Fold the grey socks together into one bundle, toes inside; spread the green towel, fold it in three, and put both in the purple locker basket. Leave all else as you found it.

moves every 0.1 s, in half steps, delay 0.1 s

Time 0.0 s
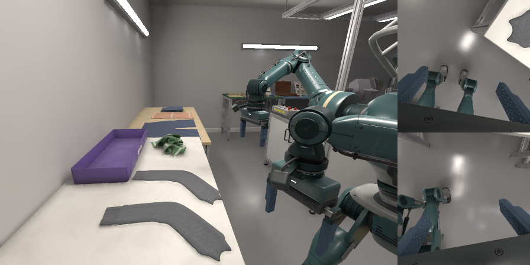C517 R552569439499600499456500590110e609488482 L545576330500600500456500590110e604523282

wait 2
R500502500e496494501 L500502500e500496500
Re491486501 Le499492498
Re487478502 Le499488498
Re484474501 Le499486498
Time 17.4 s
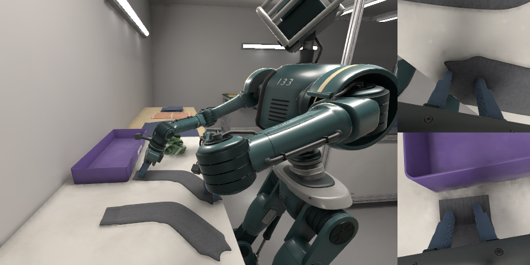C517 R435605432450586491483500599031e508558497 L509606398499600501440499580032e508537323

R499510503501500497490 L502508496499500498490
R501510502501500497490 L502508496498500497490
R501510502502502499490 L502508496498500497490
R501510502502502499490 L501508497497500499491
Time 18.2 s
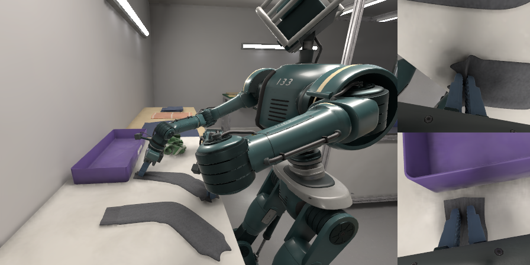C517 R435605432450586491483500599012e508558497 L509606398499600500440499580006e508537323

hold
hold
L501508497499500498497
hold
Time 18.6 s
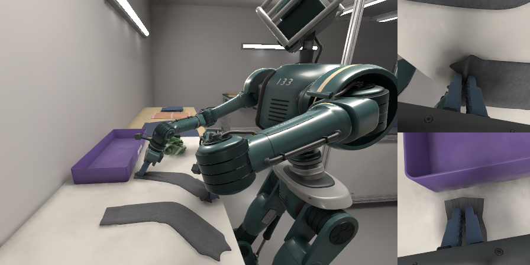C517 R435605432450586491483500599007e508558497 L509606398499600500440499580009e508537323

L501510497499500498504
hold
R500506500501500497495 L501506497499500498495
R500494493 L502492492
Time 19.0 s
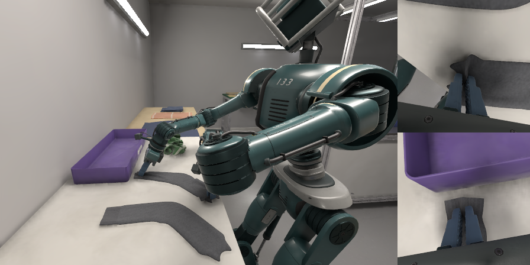C517 R435605432450586491483500599003e508558497 L509606397499600500440499580006e508537323

R499474481 L503474483
R499448467 L502450474
R500432454 L504432466500498500500
R502432438500496500500 L506430452500496500500e515454451
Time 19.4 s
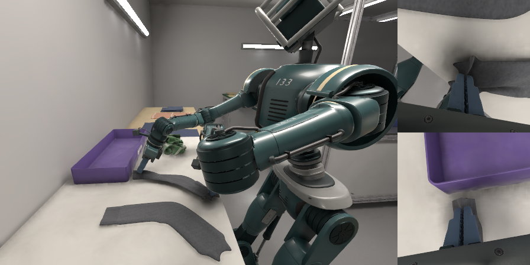C517 R435595426451587492483500599003e504555493 L510597392500600500440500580002e509532317

R505438422500492500500 L511438442499492498500e523454441
R507450411500490500500 L516450434499490498500
R510462404500490500500 L519462432500490500500
R509472402500490500500 L517472428500490500500
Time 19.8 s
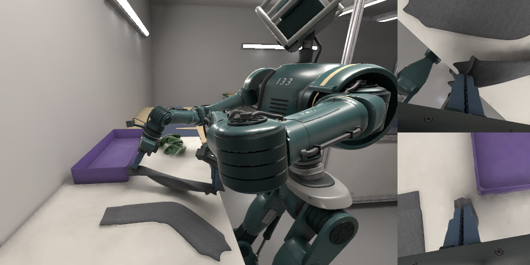C517 R437584407452587488476500597003e498552479 L513585379500600500435500576002e516524303

R507480406501490502500e478484425 L513482431499490498500
R501500420e485486435 L506500438499492498500
R494516434500496500500 L500516442
R489530445 L494530448
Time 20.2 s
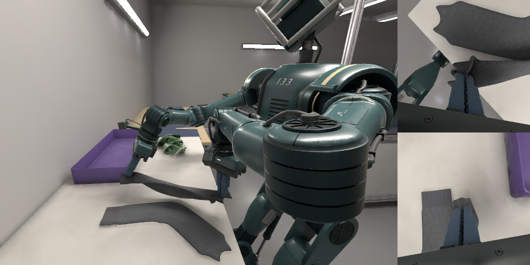C517 R438583390452587487472499596003e495549465 L514585365500600500431500572002e528523291

R488540450498498501500 L488540453
R487546456 L485546457498498501500
R485546457 L485546457
R485546457 L487546456
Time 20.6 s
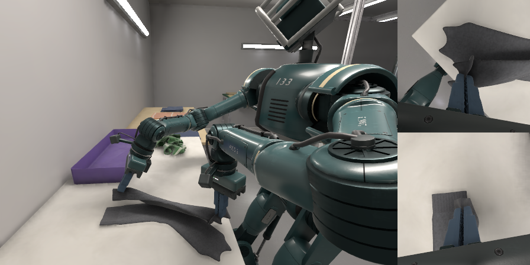C517 R435592379452587486471500596003e496551454 L512594355500600499430500572002e536526285

R486546458 L487546456
R489540466 L488540465
R492530474500500500540 L491530472500500500540e514500493
R494516485500500500540 L494516485500500500540
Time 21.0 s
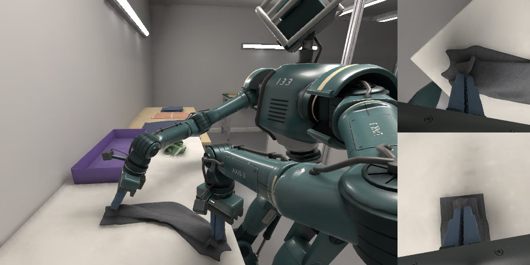C517 R432601372452587486471500596008e498552444 L509602347500600499430501572004e541528282

R498504494500500500537 L498506494500500500540
L500500500
hold
hold
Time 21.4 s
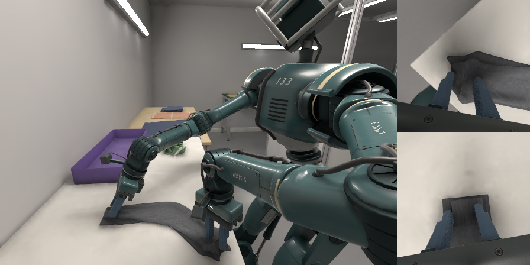C517 R432601371452587486471500596044e499551443 L509603346500600499430501572040e541528282

hold
hold
R500498500 L501498502
R500482500 L501482502
R501464502 L498466501500500500508
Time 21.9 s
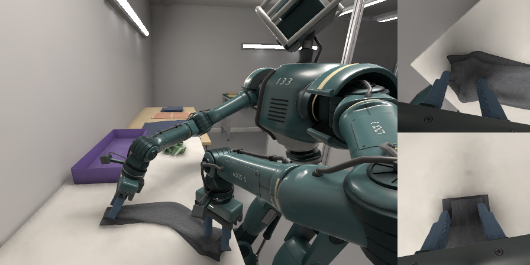C517 R432600371452587486471499596045e498551443 L509601347500600499430500572044e541527282

R512448514499510496500 L500460500
R523442528500520490500 L500464500
R533444538501526487500 L500474500
R538450542502530484500 L500484500
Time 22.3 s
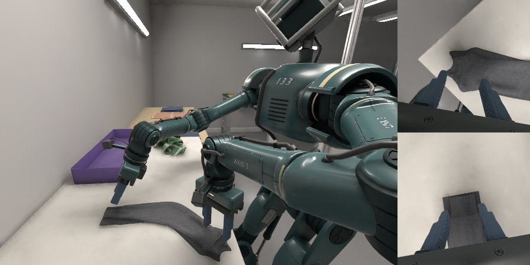C517 R437588376456589491483501599045e496549447 L509594347500600499430500572052e542524281

R540452545503534483500e489484519 L502490499
R540452545502534484497 L502490499
R535458549502534484500 L500490500
R528468551499534484500 L500492500
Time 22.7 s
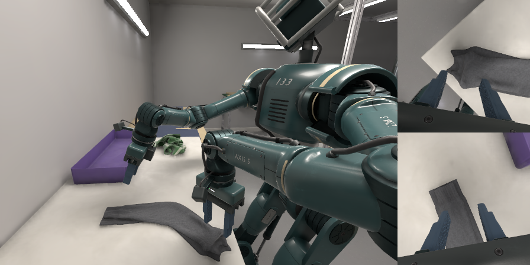C517 R444579385464593501504501600045e494546450 L509592346500600499430501572052e543524281

R510482558498534487500 L500496500
R498492564495534489500
R491498569494536492500
R488502568494536492500
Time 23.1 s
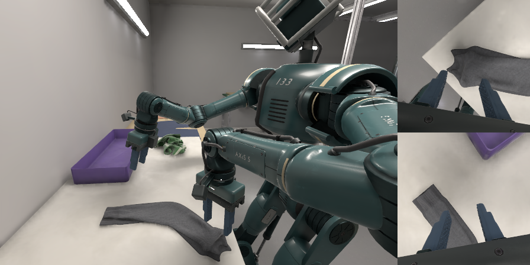C517 R445575400475597506533503594042e494548458 L509591347500600499430501572052e543523280

R487502567494534492500e496492548
R487502567494534492500e493478558
R487500569494534492500e494474559
R488502568493534493500e498478557 L500500500
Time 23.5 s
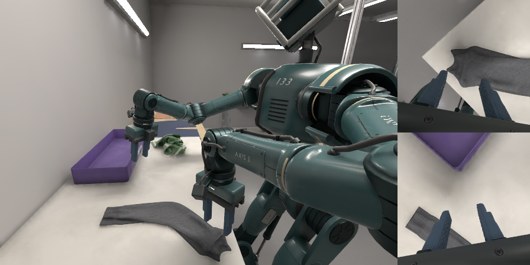C517 R443576412481598507553504584042e493546466 L509591347500600499430501572052e543523280

R487502567493534493500e500480553
R487500567494534492500e502478549
R485500568494536492500e505486543
R485500568494536492500e509494538
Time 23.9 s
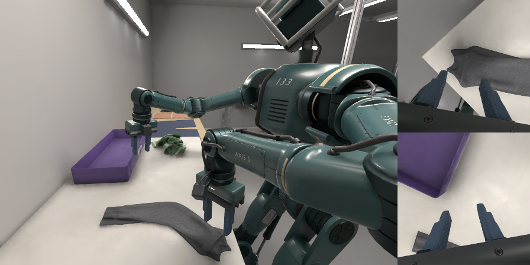C517 R439576429490599506576504565042e493541480 L509591347500600499430501572052e543523280

R487502567493534490500
R488502564493534493500
R488502561494532494500
R489500556496528493500
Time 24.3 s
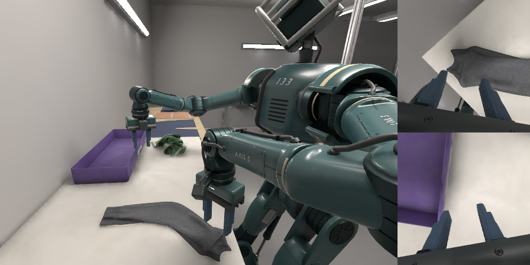C517 R437576443497600502590502544042e495541487 L509591347500600499430501572052e543523280

R492500542496520493500
R493500529498514497500
R497500514499508498500
hold
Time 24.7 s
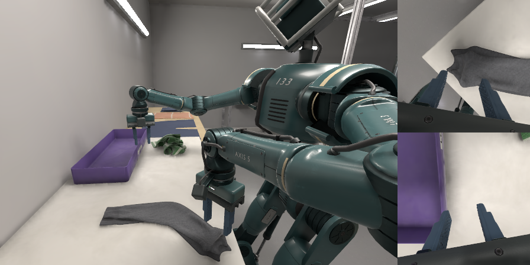C517 R435576449500600500594500533042e496541489 L509591347500600499430501572052e543523280

hold
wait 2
L498512501
L497526499
L497538499
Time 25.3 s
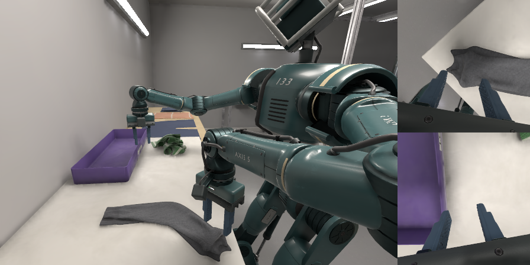C517 R435576449500600500594500533042e496541489 L509592347500600499430501572052e542524281

L497542499
L497544499
L497544499e493512504
L498538501
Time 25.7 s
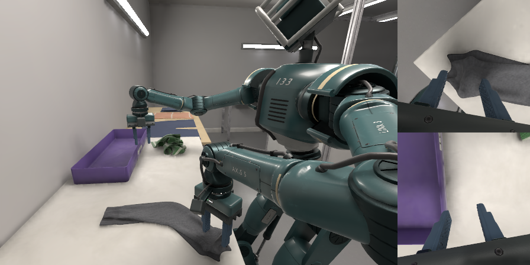C517 R435576449500600500594500533042e496541489 L508600346500600499430501572052e542528282

L497528499
L500516500
hold
R498502501 L500508500500500500490
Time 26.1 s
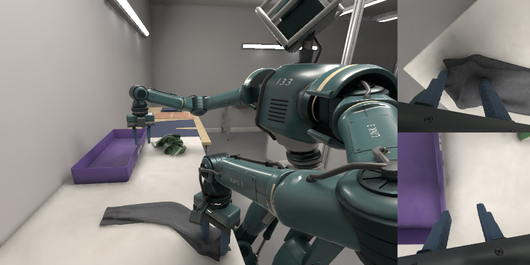C517 R435576449500600500594500533042e496541489 L508606347500600500430500572052e541529282

L500508500500500500490
L502506499499500498490
L505506497498500497490
L504506495498500497490
